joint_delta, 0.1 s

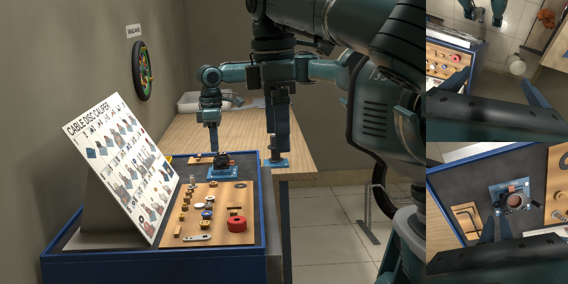R joints 84 76 -83 94 89 -92 22, 434 -455 73, 0 0 -100, 7 100 0, 13. L joints 132 51 -98 120 -55 98 -110, 326 183 263, 0 0 -100, 0 100 0, 110. Torso joints 463. Base. Camera 419 953 466, 1 -97 -26, -100 1 -8

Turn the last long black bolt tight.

R518489476515503506525500 L499500499502499498501500 T501 B500500500
